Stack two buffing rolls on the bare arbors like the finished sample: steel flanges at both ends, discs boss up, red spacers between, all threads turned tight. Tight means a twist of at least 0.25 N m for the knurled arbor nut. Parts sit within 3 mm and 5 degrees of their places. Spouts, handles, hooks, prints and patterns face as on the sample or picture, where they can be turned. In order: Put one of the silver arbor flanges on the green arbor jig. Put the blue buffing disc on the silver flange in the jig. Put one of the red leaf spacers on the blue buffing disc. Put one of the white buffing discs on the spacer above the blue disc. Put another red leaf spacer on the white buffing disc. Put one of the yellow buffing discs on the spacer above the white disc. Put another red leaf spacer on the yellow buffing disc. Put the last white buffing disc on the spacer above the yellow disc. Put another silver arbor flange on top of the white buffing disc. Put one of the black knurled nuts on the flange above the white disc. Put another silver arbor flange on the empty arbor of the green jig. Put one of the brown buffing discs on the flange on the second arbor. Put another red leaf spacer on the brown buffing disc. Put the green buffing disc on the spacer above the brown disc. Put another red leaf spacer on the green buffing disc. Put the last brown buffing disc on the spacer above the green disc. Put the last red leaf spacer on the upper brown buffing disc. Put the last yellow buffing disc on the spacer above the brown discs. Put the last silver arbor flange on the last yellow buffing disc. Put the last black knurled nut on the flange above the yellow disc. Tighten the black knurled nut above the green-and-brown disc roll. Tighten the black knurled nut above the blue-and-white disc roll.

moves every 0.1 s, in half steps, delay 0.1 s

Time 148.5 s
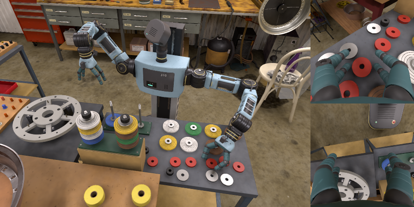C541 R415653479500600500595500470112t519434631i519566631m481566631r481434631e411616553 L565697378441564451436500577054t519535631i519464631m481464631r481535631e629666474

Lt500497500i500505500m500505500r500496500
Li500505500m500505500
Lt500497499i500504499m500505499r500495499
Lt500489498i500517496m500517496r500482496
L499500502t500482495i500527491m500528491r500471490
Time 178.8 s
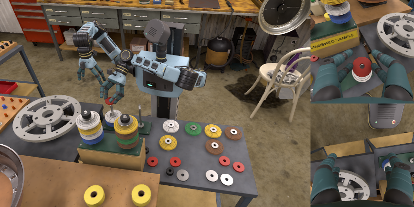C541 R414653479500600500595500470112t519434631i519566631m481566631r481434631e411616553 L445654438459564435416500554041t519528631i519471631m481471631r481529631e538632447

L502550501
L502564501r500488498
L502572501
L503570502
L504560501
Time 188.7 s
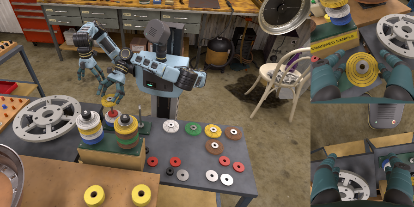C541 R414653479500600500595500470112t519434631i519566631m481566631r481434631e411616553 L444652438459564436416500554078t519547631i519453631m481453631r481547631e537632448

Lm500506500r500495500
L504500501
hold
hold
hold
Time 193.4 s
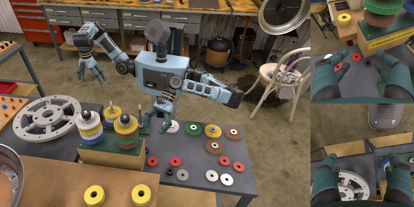C541 R415653479500600500595500470112t519434631i519566631m481566631r481434631e411616553 L502666398460564434414499551061t519539631i519462631m481461631r481538631e596654440

L585576430
L578574436501498498500
L566566446
L552558459500498500500
L533544475
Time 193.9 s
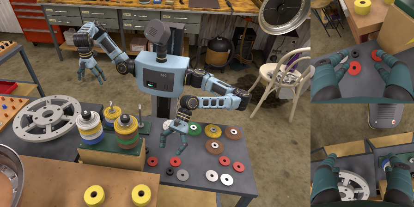C541 R415653479500600500595500470112t519434631i519566631m481566631r481434631e411616553 L519682383462564434413500550061t519539631i519462631m481461631r481538631e610663447

L519530487
L508516496
hold
hold
hold
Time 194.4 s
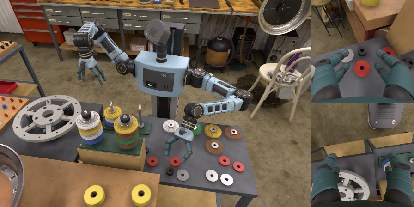C541 R415653479500600500595500470112t519434631i519566631m481566631r481434631e411616553 L524689380462564433413500550061t519539631i519462631m481461631r481538631e613666449

hold
hold
L499498502
hold
L499498502
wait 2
L500508503e502498501
L500520503e502500501
L500534503e500502503
L499542502
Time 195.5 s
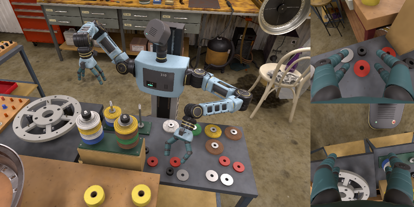C541 R415653479500600500595500470112t519434631i519566631m481566631r481434631e411615553 L523691380462564433413500550061t519539631i519462631m481461631r481538631e613665450

L500536500
L500524500t500494500i500505500m500506500r500494500
L502514501t500490500m500510500r500490500
L500508503t500495500i500505500m500505500r500495500
Lt500495500i500505500m500505500r500495500
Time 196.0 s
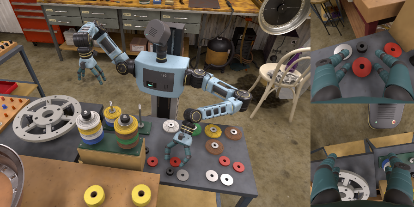C541 R415653479500600500595500470112t519434631i519566631m481566631r481434631e411616553 L523697380462564433413500550052t519533631i519465631m481467631r481533632e613667450

Lt500497500i500505500m500504500r500496500
Lt500499500i500501500m500501500r500498500
Lt500492498i500512498m500513497r500486497
Lt500484496i500523494m500525493r500474493
L502498501t500481494i500528490m500530490r500469489
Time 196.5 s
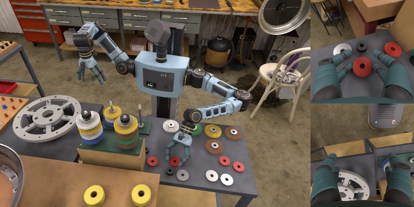C541 R415653479500600500595500470112t519434631i519566631m481566631r481434631e411616553 L523697380462564433413500550038t519527630i519473631m481470631r481530631e613667450

L502488501t500505501i500495501m500501500r500499500
L499472502t500512503r500499500
L491440509
L481412516m500502500r500497500
L463394530
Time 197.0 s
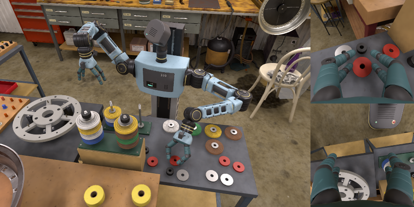C541 R415653479500600500595500470112t519434631i519566631m481566631r481434631e411616553 L522692380462564433413500550038t519528631i519474631m481470631r481531631e612665449

L446390540m500503500
L435392549r500496499
L430394553500502500500m500504500
L427396556r500495499e435444468
L424398558m500505499e427436472
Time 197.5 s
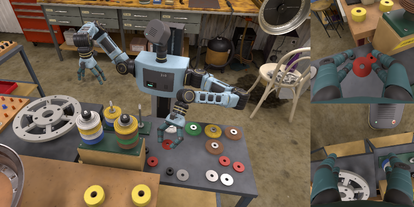C541 R415653479500600500595500470112t519434631i519566631m481566631r481434631e411616553 L512671388462564433413500550040t519528631i519472631m481469631r481530631e604658443

L420404560500502500500
L413414566m500506499
L407428571
L402440575500502500500m500506499r500495499
L397456578
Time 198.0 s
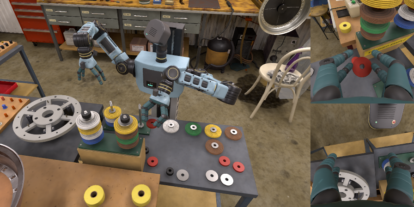C541 R415653479500600500595500470112t519434631i519566631m481566631r481434631e411616553 L494651401461565434414500551040t519528631i519472631m481470631r481530631e586645438

L394470582499504502500m500507499r500494499
L393484583
L393494583499504502500
L392500582m500508498
L392502582
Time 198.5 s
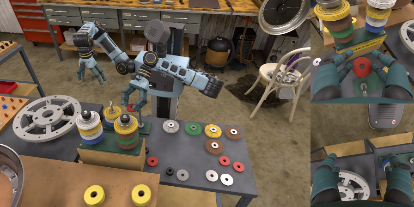C541 R415653479500600500595500470112t519434631i519566631m481566631r481434631e411616553 L469645420460565435415500552040t519528631i519472631m481470631r481530631e559634440

L396504580499504502500r500493499
L403506576m500508499
L420518563
L442526547m500508499r500492499
L467530528
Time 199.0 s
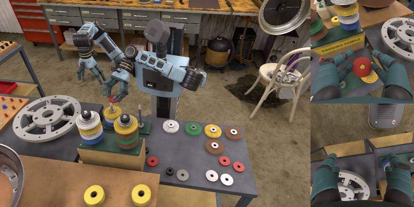C541 R414653479500600500595500470112t519434631i519566631m481566631r481434631e411616553 L448647436459564435415500553040t519528631i519472631m481470631r481530631e539631448

L485526514
L496518505m500509499r500491499
L500508503
hold
Lm500509498r500491499
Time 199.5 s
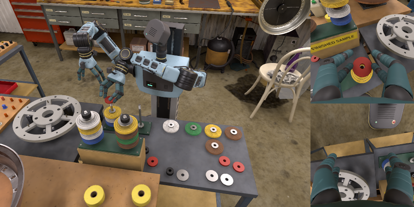C541 R415653479500600500595500470112t519434631i519566631m481566631r481434631e411616553 L444652438459564435416500554040t519528631i519472631m481470631r481530631e537632448

hold
Lm500510498r500490498
hold
L504498501
L506498499r500489498
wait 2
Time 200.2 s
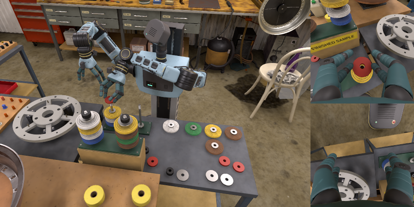C541 R414653479500600500595500470112t519434631i519566631m481566631r481434631e411616553 L445652438459564435416500554040t519528631i519472631m481471631r481530632e537632448

L503500502m500510497
hold
Lr500488497
Lm500511498
L503502502
L503508502
L503514502
